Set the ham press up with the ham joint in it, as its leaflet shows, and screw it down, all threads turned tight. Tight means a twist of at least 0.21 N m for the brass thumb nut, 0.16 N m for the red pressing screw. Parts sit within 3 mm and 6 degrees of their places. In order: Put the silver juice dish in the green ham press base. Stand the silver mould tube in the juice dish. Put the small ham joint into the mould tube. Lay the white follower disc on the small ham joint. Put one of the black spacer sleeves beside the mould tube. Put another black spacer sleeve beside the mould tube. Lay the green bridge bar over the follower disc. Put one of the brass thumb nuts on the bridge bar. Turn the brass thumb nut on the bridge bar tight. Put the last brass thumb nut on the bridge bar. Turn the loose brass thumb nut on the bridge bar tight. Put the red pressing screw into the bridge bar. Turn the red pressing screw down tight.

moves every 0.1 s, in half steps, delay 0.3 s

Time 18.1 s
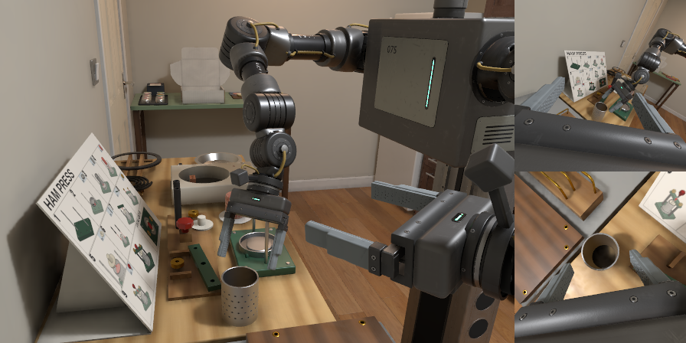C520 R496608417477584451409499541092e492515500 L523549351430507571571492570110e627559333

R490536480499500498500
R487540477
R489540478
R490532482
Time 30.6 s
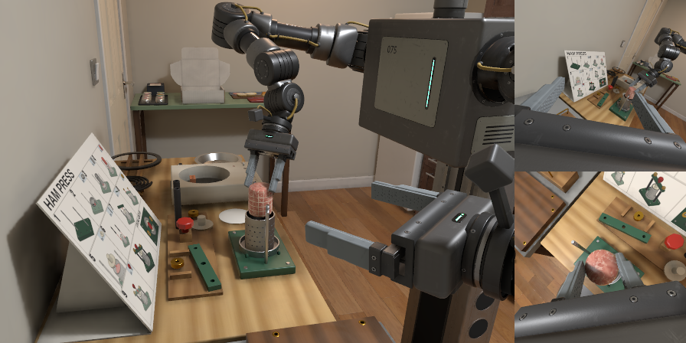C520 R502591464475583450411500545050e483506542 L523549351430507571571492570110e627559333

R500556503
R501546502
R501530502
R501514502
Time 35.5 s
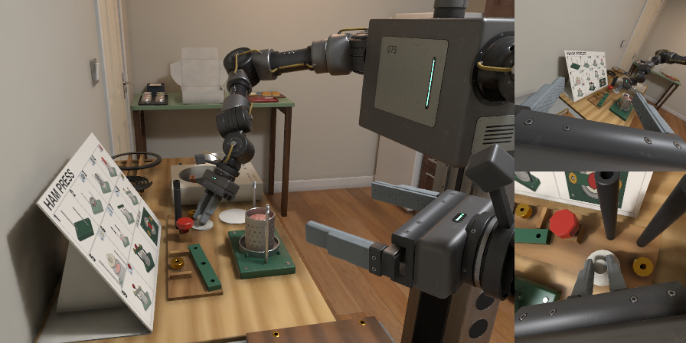C520 R463627497453581464438500579021e489537578 L523549351430507571571492570110e627559333

R500498500500500500490
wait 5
R503484500
R504464499
R516438488
R533424477500496500500
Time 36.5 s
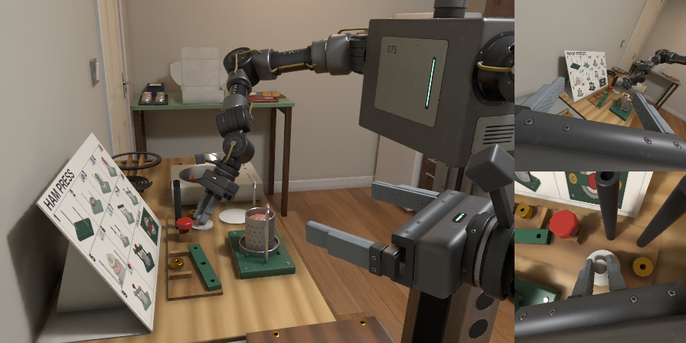C520 R463627497453581464438500579020e489536578 L523549351430507571571492570110e627559333

R552418462500492500500
R564422452502488499500
R572428439502488499500e471434419
R572436431502486499500e471434400
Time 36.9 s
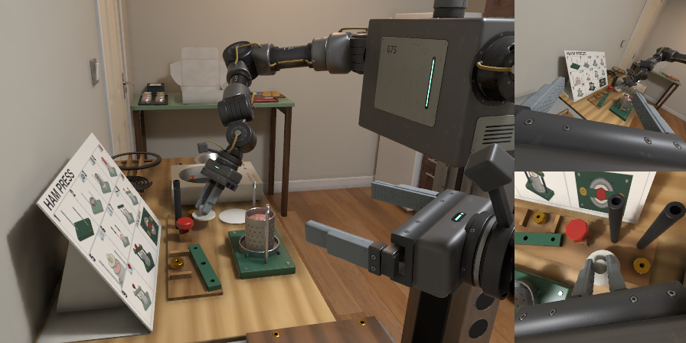C520 R467615494454580463437500578020e488528576 L523549351430507571571492570110e627559333

R574448424502486499500e478436384
R575456418500486500500e484442373
R577464421500486500500
R580470430500488500500
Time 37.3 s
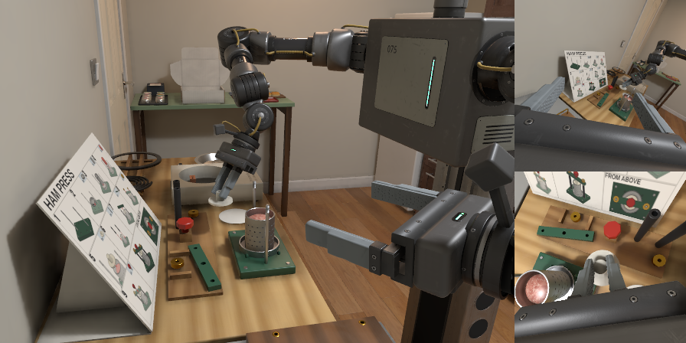C520 R480602483457581459431500572020e483516559 L523549351430507571571492570110e627559333

R573486447500490500500
R559504461
R535524480
R516532491500498500500
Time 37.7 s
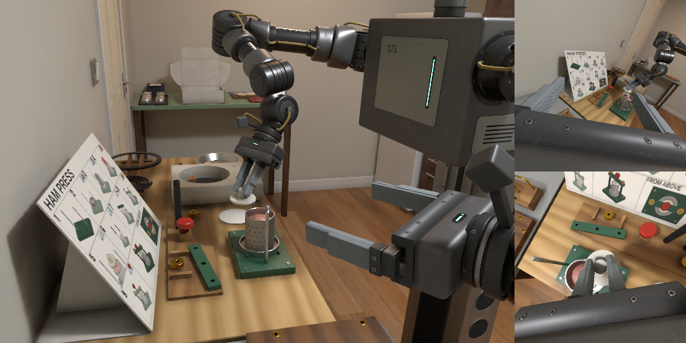C520 R495595468461581455425500566020e483507534 L523549351430507571571492570110e627559333

R503524500
R500512503
hold
R503500500
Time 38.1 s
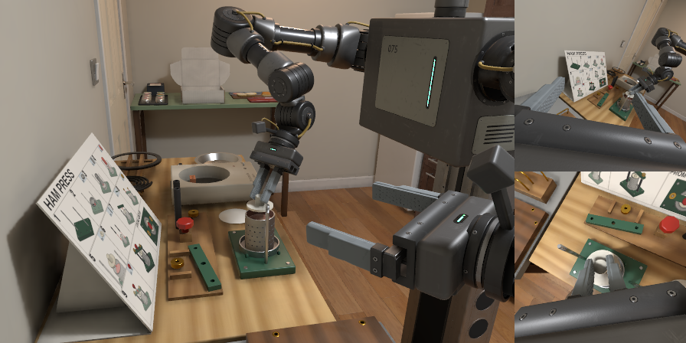C520 R502599464462581455424500565020e483510526 L523549351430506571571492570110e627559333

hold
hold
R500506500503500500500
R500510500
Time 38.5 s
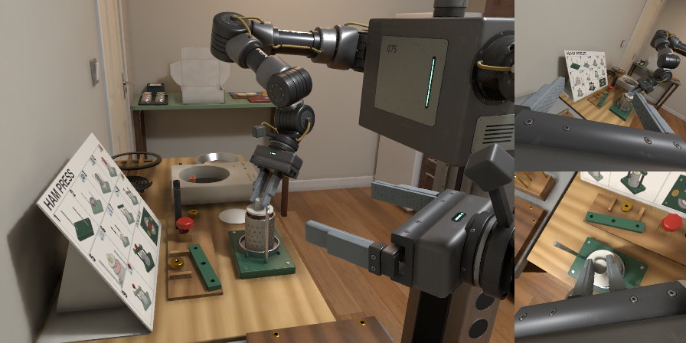C520 R502600465462580454423500564020e483512527 L523549351430507571571492570110e627559333

R502514499503500500500
R502516499
R500518500
R498520501
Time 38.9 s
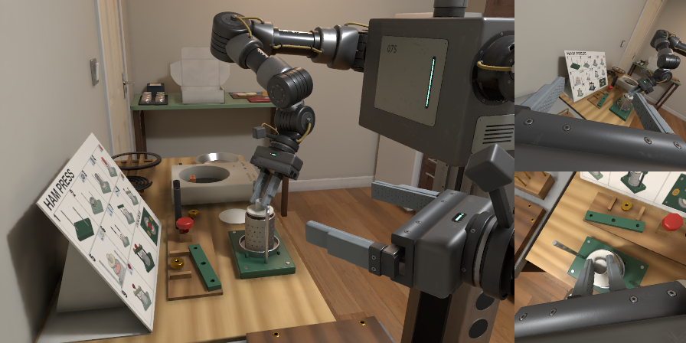C520 R502601464462581456423499564020e483513525 L523549351430507571571492570110e627559333

R500514503
hold
hold
hold
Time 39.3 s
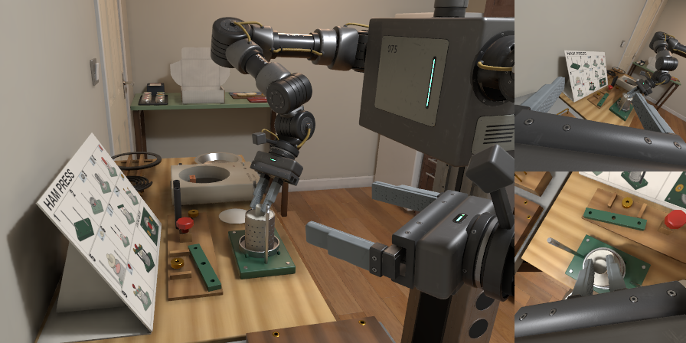C520 R502605464462581456423499564021e483517526 L523549351430507571571492570110e627559333

R500500500502500499514
hold
hold
hold
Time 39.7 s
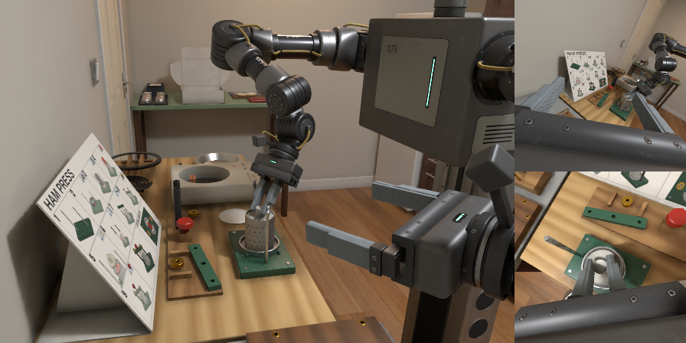C520 R502605464462581456423499564020e483517526 L523549351430507571571492570110e627559333

hold
hold
R504494505
R509480511
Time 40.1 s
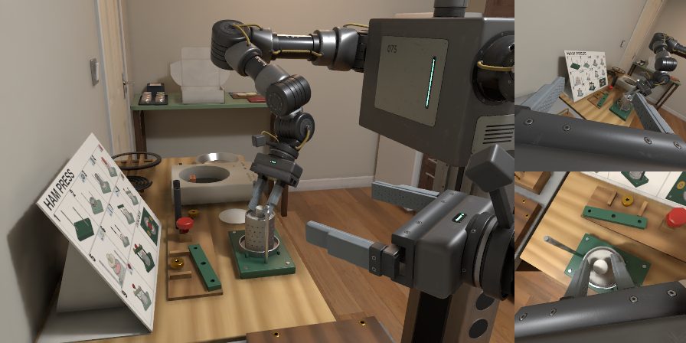C520 R502605464462582456423499564034e483516526 L523549351430507571571492570110e627559333

R507466517e505452490
R497454521498500501500
R471456525
R439464524497502503500
R417476539495504504500
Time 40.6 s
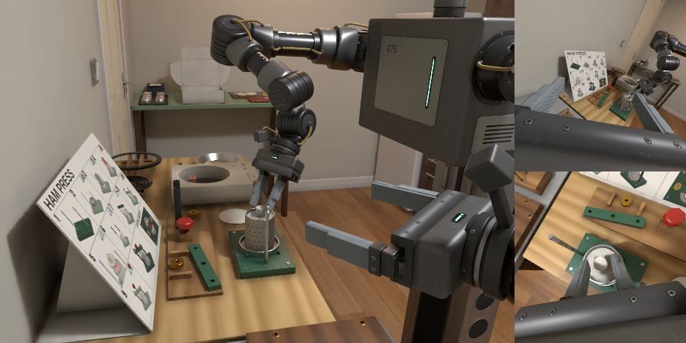C520 R503601467462581456423499564034e484509526 L523549351430507571571491570110e627559333

R413484558494504505500
R424486580494502505500
R437488592494502505500
R444488600493502504503e551532679
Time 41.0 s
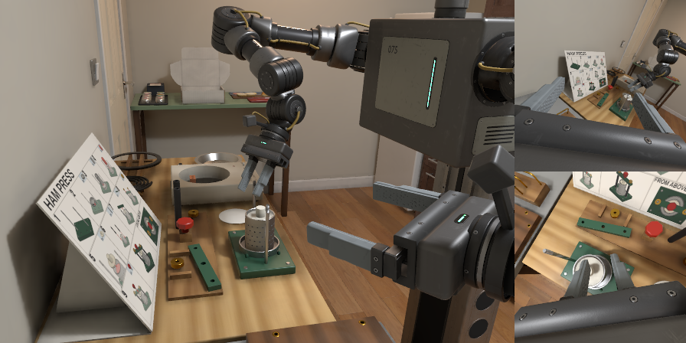C520 R492594472460580455424499565034e482510549 L523549351430507571571492570110e627559333

R444492603493502504500e567532670
R440494601494502505500e574528651
R437498598494502505500e579532633
R435498592494502505500e578526610
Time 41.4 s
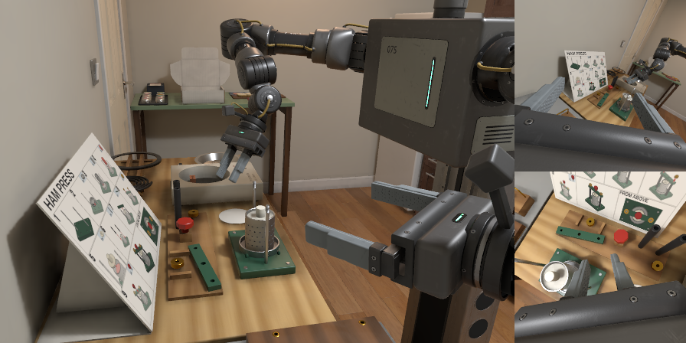C520 R479592490457577453425499567035e490516583 L523549351430507571571492570110e627559333

R433500591494502505500e572518594
R437508577494502505500
R441522552
R452532521
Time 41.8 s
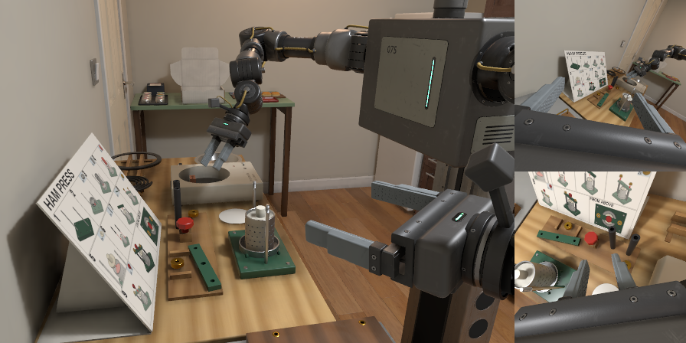C520 R468592506454574451426499568037e501520601 L523549351430507571571492570110e627559333

R463532498
R479524489
hold
R499502498
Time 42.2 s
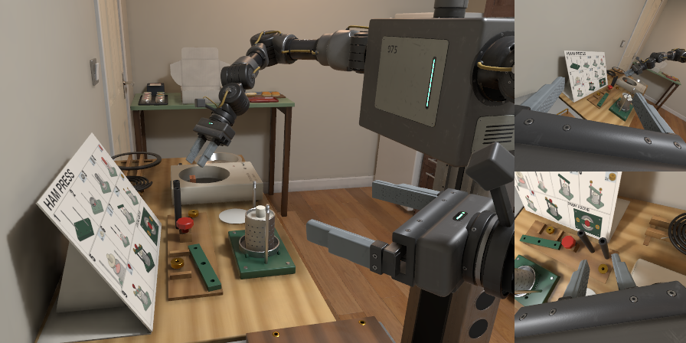C520 R457595517452572449427500568037e508524609 L523549351430507571571492570110e627559333

hold
R500500500
hold
hold
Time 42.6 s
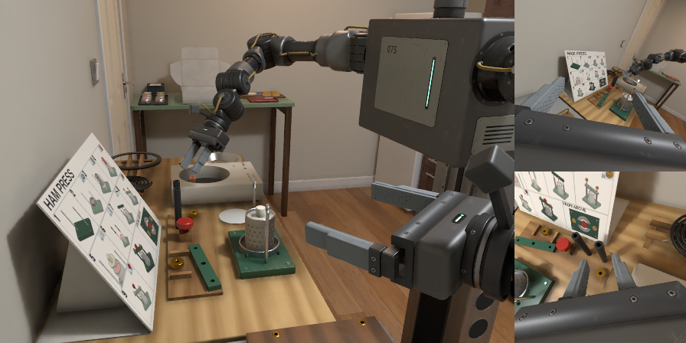C520 R454598516452572449427500568037e507525607 L523549351430507571571492570110e627559333

hold
R500500500
hold
hold
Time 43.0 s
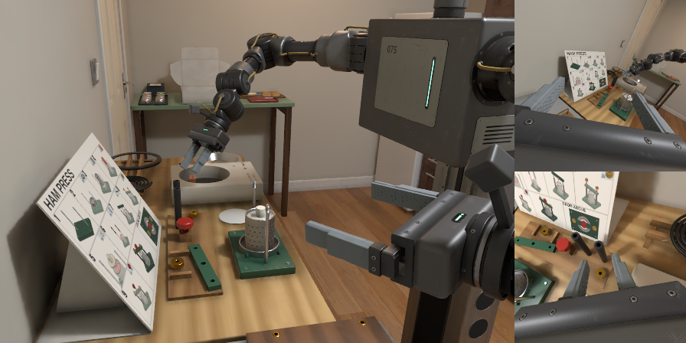C520 R454598516452572449427500568037e506525607 L523549351430507571571492570110e627559333

R491514489
R483528480
R472542471
R469548468
R472544471
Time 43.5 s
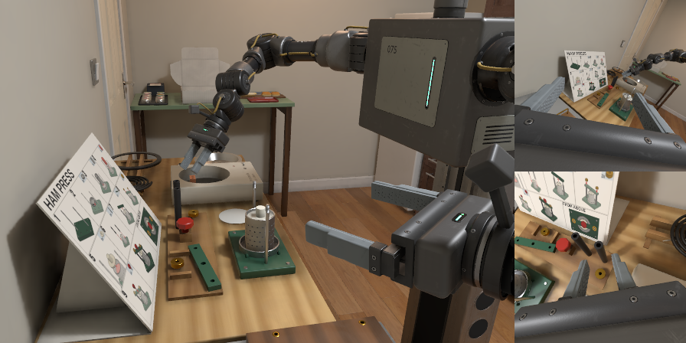C520 R453600514452572449427500568037e505527605 L523549351430507571571492570110e627559333

R479534476
R485522483498500501500e484510476
R489514488
R493508495
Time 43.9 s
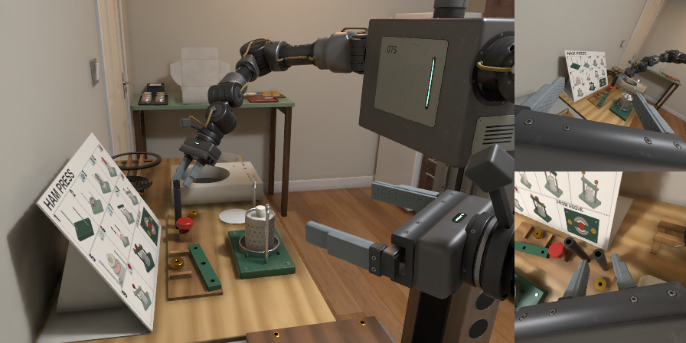C520 R448608509453572449427500568037e500531599 L523549351430507571571491570110e627559333

hold
hold
R501500502500500500472
hold
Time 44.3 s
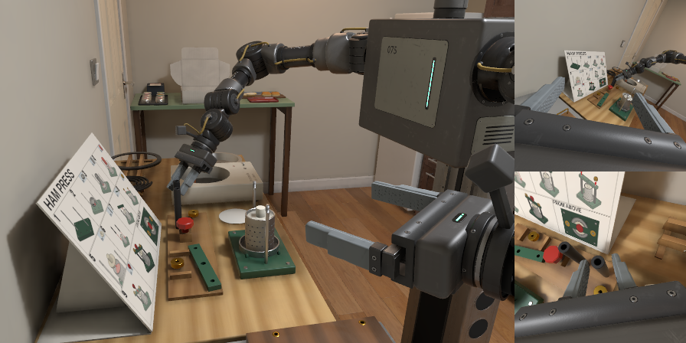C520 R446611507452571449427500568037e498532596 L523549351430507571571491570110e627559333

hold
hold
hold
hold
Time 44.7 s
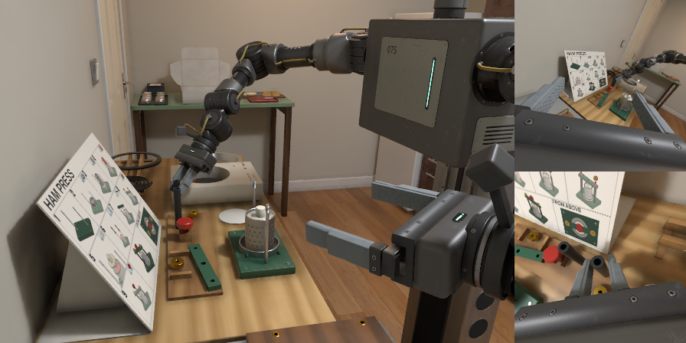C520 R446611507452571449427500568017e498532596 L523549351430507571571492570110e627559333

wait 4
R501498502
hold
hold
R500500500
hold
hold
R500482500
R500462500
R504440499
R512430495500498500500
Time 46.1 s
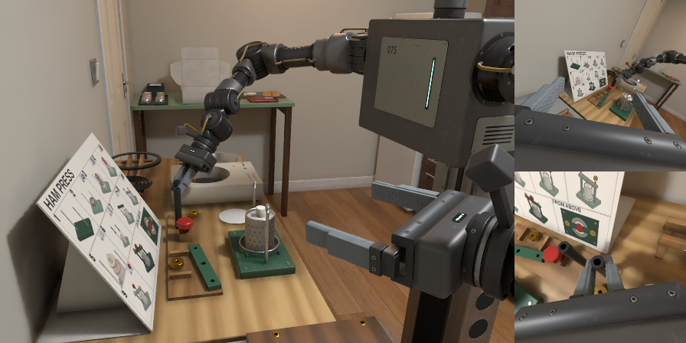C520 R446610507452571449427500568017e498532596 L523549351430507571571492570110e627559333

R531418484500490500500
R553416472500480500500
R573420462500468500500
R583430459500460500500e502458506
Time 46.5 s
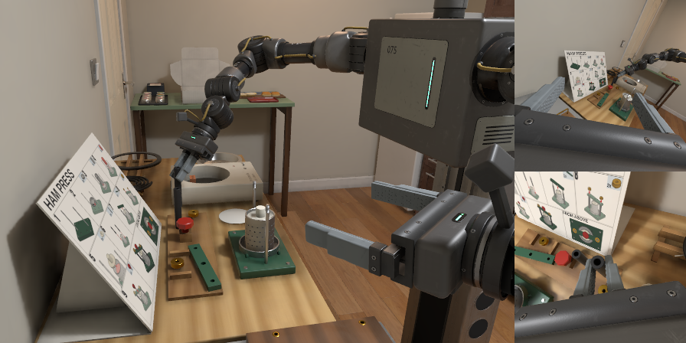C520 R448598506453571448425500567017e500525598 L523549351430507571571492570110e627559333

R585438457502458499500
R586440456500456497500
R586444456499456498500
R586444456500456500500
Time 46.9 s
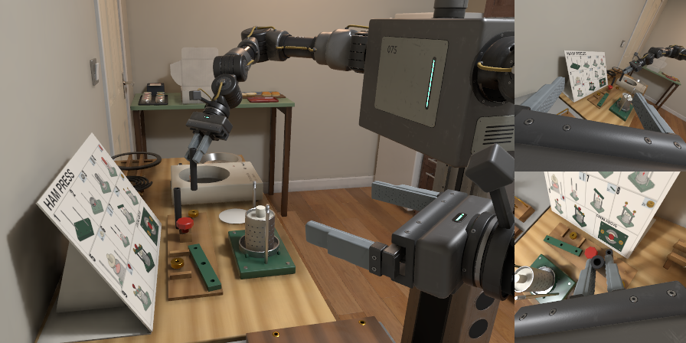C520 R463584499466571439412499548017e501517600 L523549351430507571571492570110e627559333

R588448457500456500500
R588448460500456500500
R588454460499458498500
R583460461499460498500e487466474
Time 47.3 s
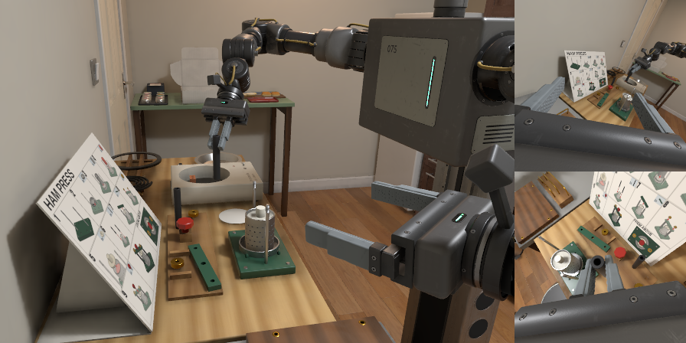C520 R479573491484571432402499522017e500512598 L523549351430507571571492570110e627559333

R572478466499470498500e486474472
R557500474500480500500e485492474
R536522484
R517532493
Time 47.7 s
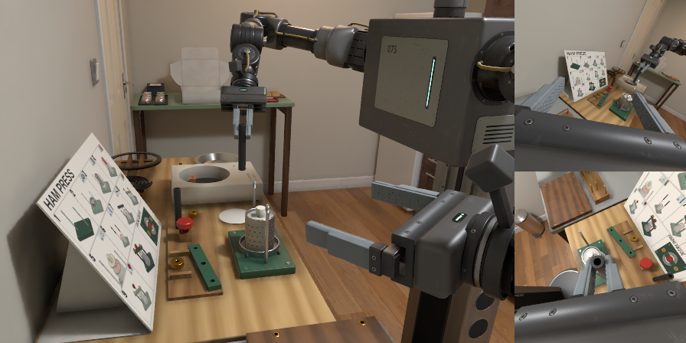C520 R495566484502571430400500497017e498506594 L523549351430507571571491570110e627559333

R504526499
hold
hold
hold
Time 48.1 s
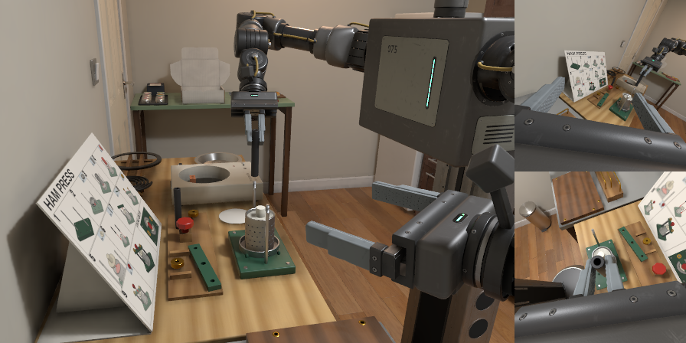C520 R500570481505571430400500493017e496509591 L523549351430507571571492570110e627559333

R499504498
R497512500
R498516501502500499500
R498520501
